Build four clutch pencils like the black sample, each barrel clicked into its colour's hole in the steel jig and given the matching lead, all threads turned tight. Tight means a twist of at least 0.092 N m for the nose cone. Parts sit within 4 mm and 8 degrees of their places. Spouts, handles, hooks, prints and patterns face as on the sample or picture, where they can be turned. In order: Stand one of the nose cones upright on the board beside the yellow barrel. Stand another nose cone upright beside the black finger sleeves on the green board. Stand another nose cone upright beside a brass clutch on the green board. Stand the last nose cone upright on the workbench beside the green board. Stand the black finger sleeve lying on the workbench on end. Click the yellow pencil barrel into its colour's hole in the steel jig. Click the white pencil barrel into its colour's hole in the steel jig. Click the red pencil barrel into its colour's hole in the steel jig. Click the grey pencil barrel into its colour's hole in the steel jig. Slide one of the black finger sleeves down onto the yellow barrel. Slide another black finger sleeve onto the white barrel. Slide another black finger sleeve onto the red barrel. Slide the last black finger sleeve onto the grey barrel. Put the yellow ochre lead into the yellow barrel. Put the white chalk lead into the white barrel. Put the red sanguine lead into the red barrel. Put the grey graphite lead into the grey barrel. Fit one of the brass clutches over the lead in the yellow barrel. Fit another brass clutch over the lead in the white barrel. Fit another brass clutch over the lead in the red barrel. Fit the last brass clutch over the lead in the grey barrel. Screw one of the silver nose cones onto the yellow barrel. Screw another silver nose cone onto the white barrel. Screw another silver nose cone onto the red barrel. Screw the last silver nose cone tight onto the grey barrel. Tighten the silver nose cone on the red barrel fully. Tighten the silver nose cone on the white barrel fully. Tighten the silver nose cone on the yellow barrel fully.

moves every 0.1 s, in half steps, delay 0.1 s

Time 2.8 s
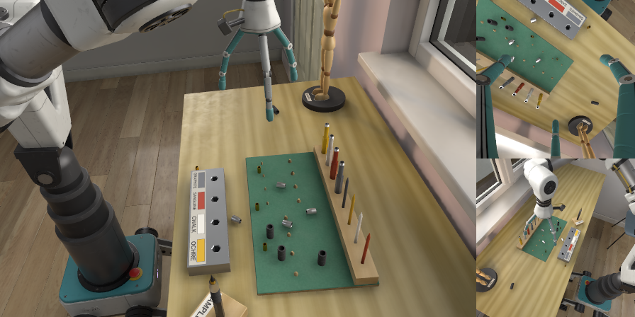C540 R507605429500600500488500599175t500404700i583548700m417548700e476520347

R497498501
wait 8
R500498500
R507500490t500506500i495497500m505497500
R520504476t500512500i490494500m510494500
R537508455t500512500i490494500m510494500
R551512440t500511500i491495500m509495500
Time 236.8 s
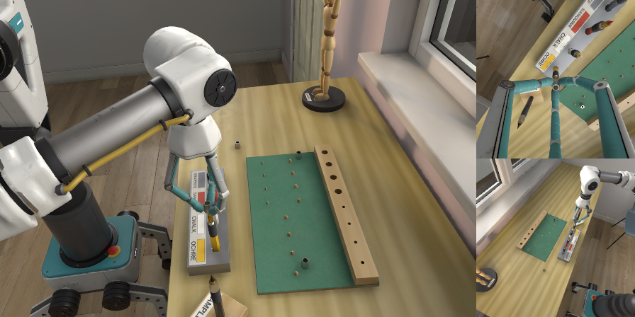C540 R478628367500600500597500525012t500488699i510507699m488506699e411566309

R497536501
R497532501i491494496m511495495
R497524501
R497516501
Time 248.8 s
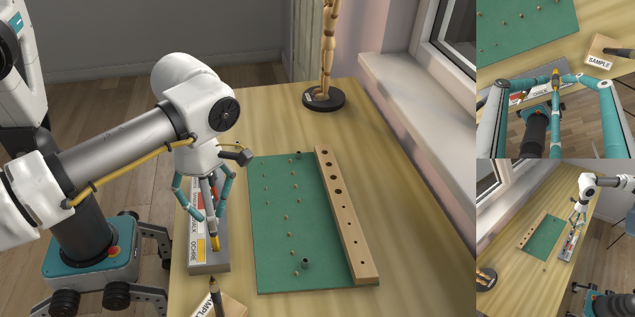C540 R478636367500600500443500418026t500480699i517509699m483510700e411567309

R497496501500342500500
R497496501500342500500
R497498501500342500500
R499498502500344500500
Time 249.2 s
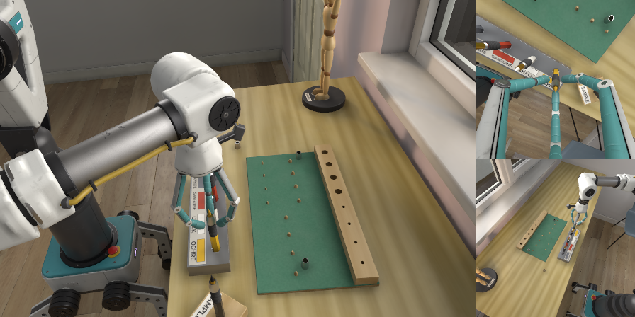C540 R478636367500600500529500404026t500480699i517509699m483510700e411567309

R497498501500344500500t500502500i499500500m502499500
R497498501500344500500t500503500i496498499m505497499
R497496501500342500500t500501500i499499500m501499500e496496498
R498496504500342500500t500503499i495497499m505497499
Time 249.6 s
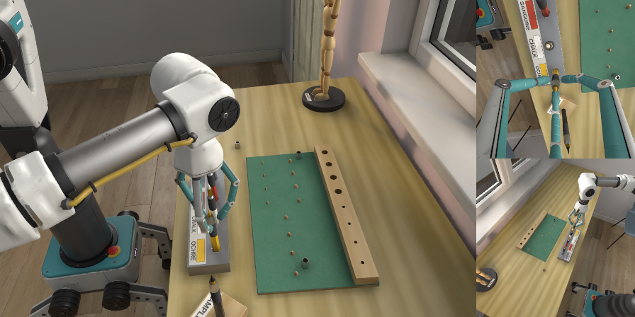C540 R478636366500600500592500462021t500483699i515509699m486508699e411567309

R498496504500352500500t500502501i499500501m501499501
R498498504500392500500t500504501i497499501m503498501
Rt500503501i498499501
Rt500504498i495497498m506497498
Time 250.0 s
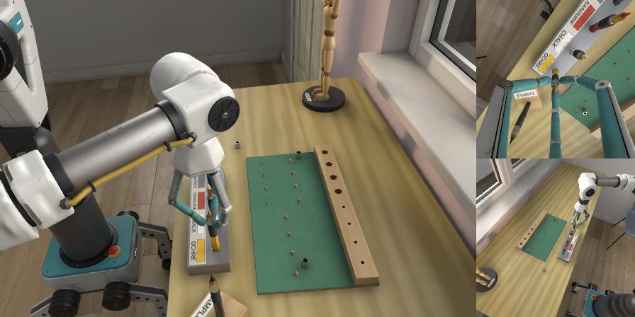C540 R478636367500600500594500535016t500486700i513508700m488507700e411567309

Rt500507497i490494496m511494496
Rt500505498i493496498m509496497
Rt500507498i492495497m510495496
R497496501t500508498i491495497m511494496
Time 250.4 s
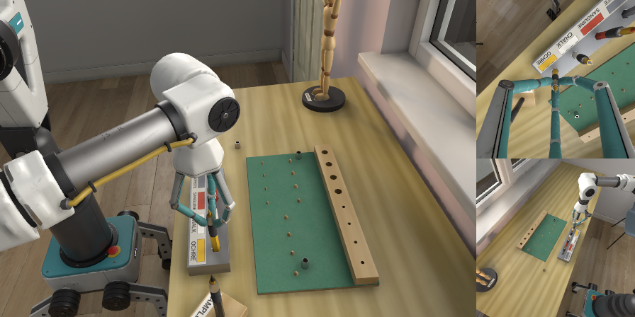C540 R478636367500600500592500540012t500487699i510506699m489506700e411567309

hold
Rt500507498
Rm510495496
Rt500506498i493495497
Rt500505498m509495496
R497496501500524500500t500508497i489493495m513493495
R497496501500568500500t500509497i488493495
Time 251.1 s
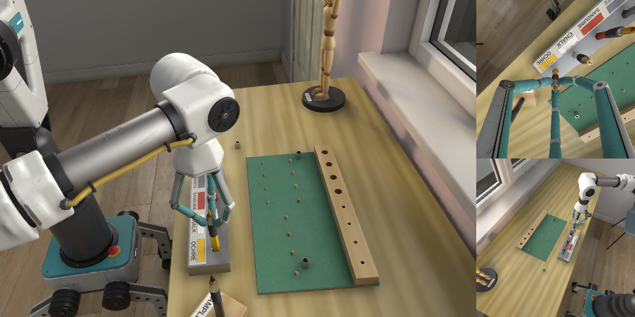C540 R478636367500600500592500540012t500487699i510506699m489506699e411567309

R496498503500610500500
R496498503500634500500m513492495
R498498504500644500500t500510497i486493495m514491495e500494500
R499496502500646500500t500511496i484492493m515489493
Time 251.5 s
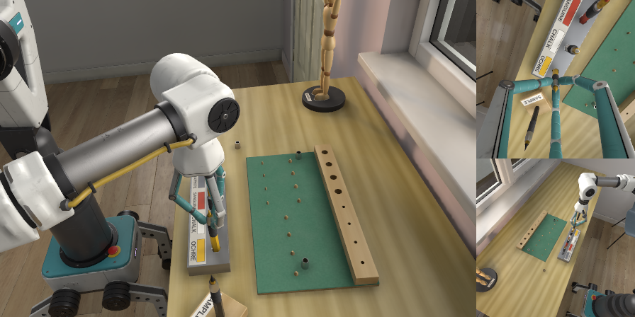C540 R478636367500600500598500482011t500488699i511505699m490506699e411567309

R499496502500648500500t500513495i482491492m517488492
R499498502500648500500m518488491
R496496503500648500500
R496496503500646500500
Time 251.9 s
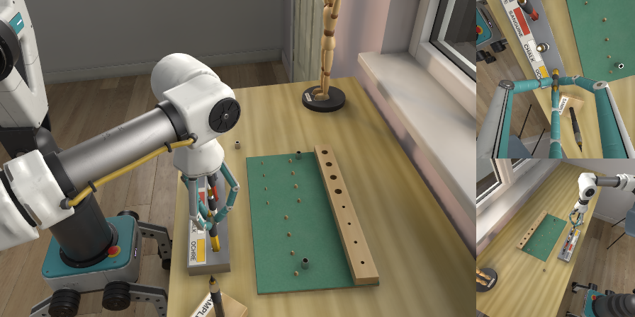C540 R478636367500600500553500415010t500488699i510506699m490505699e411566309

R496496503498646499500
R499496502498646499500
R499496502498648499500
R499498502501648498500e495494497
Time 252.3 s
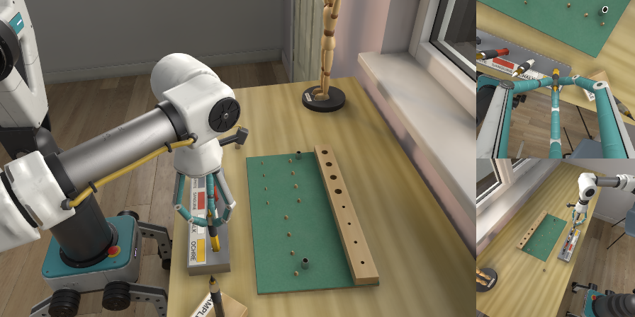C540 R478636367500600500473500404010t500488698i510506699m490505699e411567309

R497496501501648498500
R496496503501648498500
R496498503500648500500
R498498504500646500500
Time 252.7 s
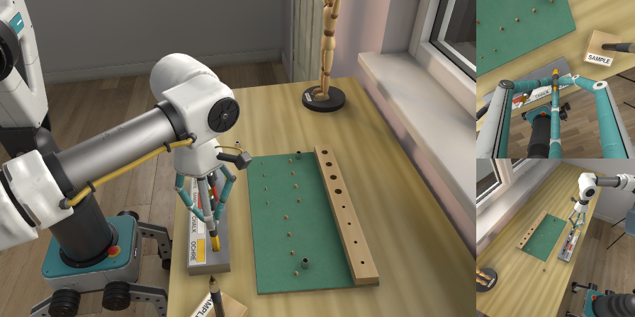C540 R478636367500600500410500456010t500488698i510506699m490505699e411566309

R499498502500646500500
R499496502500646500500
R497496501500648500500
R497498501500648500500
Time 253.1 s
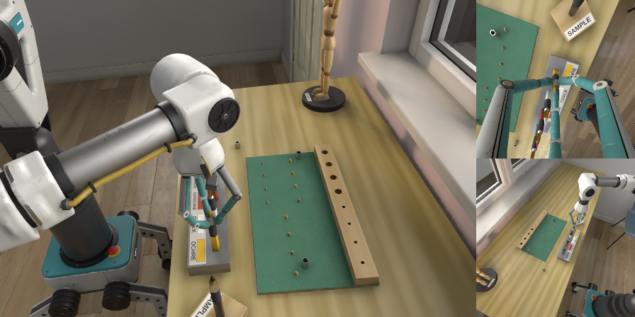C540 R478636367500600500407500536010t500488698i510506699m490505699e411567309

R497498501500648500500e496496498
R497496501500648500500
R499496502500648500500
R498498504500648500500
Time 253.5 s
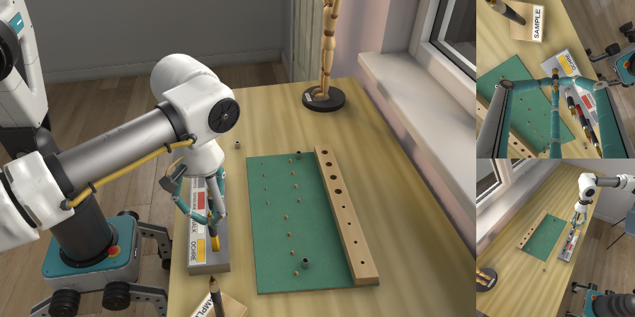C540 R478636366500600500465500594010t500488698i510506699m490505699e411567309

R498498504500646500500
R496498503500646500500
R497496501500622500500
R497496501500578500500
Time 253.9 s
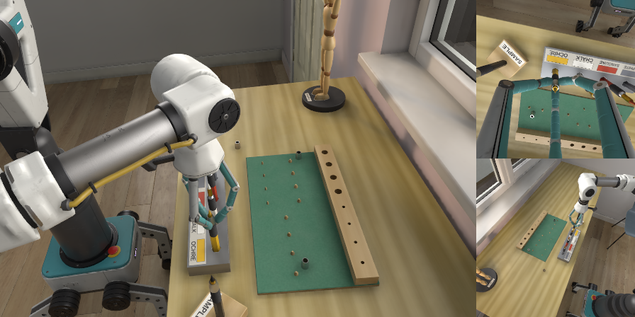C540 R478637367500600500545500589010t500488698i510506699m490505699e411567309

R497496501500534500500t500506498i491495496m510494496
R497496501500502500500t500499500i499500500m500500501
R497496501500464500500i501500500m499500500e498494499
R499496502500418500500t500499500i501501500m499501500
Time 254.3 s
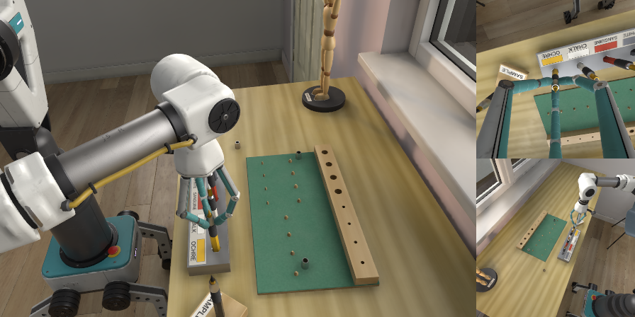C540 R478636367500600500563500578013t500486699i511506699m489506700e411567309

R499496502500378500500t500498500i502501500m499501499
R498496504500354500500t500497500i502501500m498501500
R496496503498346499500t500495500i505502500m495503500
R496498503498344499500
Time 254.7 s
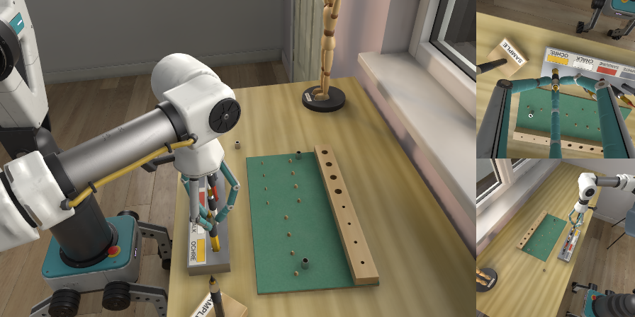C540 R478636367500600500502500600018t500484699i513508699m487507699e411567309

R497498501500344500500e496496498
R497498501500342500500t500499501m499501500
R499496502500342500500
R499496502500342500500
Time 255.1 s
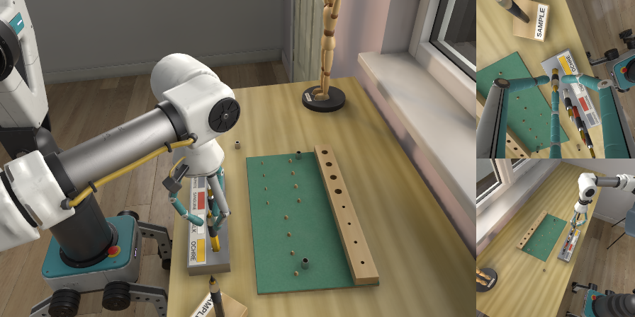C540 R478636366500600500423500564026t500480699i517509699m483509699e411566309

R498498504500344500500
R497498501500344500500
R497498501500344500500
R497496501500342500500e496496498
